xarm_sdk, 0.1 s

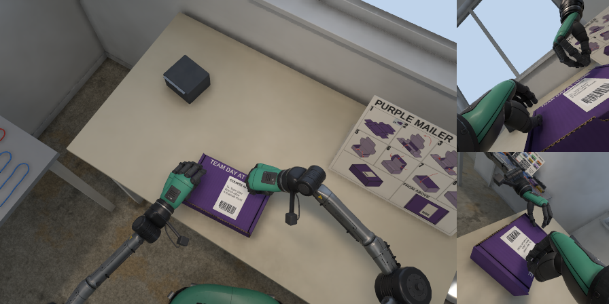R 488 -32 119, 3 11 -99, 16 98 11, 0, tips 14 39 122, 22 50 125, 3 49 125, -12 50 122, -28 53 109. L 515 139 104, 67 -34 -66, -58 31 -75, 24, tips 17 -25 124, 21 -65 126, 4 -65 126, -13 -65 122, -28 -67 109. Base. Camera 192 -4 1197, 35 6 -93, 14 -99 -1
right.set_servo_cartesian([487.7, -32.4, 119.5, 173.4, 0.5, 171.0])
right.set_gripper_position(0)
right.move_thumb(14.2, 38.9, 121.8)
right.move_index(21.8, 50.0, 125.4)
right.move_middle(3.3, 49.2, 124.8)
right.move_ring(-12.2, 50.4, 121.9)
right.move_little(-27.8, 53.0, 109.0)
left.set_servo_cartesian([514.7, 139.2, 103.9, -131.3, 0.5, -117.4])
left.set_gripper_position(217)
left.move_thumb(16.8, -25.3, 124.3)
left.move_index(21.1, -64.9, 125.6)
left.move_middle(4.2, -64.7, 125.6)
left.move_ring(-12.7, -65.4, 121.7)
left.move_little(-27.8, -67.2, 109.0)
base.move(0.0, 0.0, 0.0)

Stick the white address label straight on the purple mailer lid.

right.set_servo_cartesian([487.8, -32.0, 121.7, 173.6, 0.2, 171.1])
right.move_thumb(14.9, 38.6, 122.1)
right.move_index(21.2, 48.2, 125.0)
right.move_middle(3.3, 49.5, 125.0)
right.move_little(-27.8, 52.9, 109.0)
left.set_servo_cartesian([518.3, 148.5, 126.9, -131.9, 0.2, -117.3])
left.set_gripper_position(418)
left.move_thumb(17.4, -2.8, 125.3)
left.move_index(21.1, -64.8, 125.5)
left.move_middle(4.3, -64.8, 125.6)
left.move_ring(-12.7, -65.5, 121.7)
base.move(-0.1, -0.1, 0.0)
